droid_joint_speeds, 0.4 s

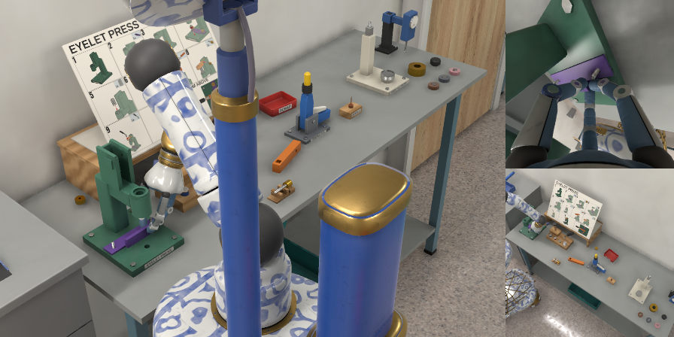R joints -1 40 -35 114 56 64 80, 440 -71 41, 3 49 -87, -87 -42 -26, 5, tips 0 -13 147, 7 4 146, -10 6 147. Torso joints 502. Base. Camera -576 682 1033, 56 -61 -56, -75 -67 -2

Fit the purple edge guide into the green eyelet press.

[0.04, -0.06, -0.05, 0.01, -0.08, 0.05, -0.02, 0.88, 0.000, -0.016, -0.001, 0.017, 0.011, 0.000, -0.014, 0.010, 0.001, 0.000, 0.000, 0.000, 0.000]
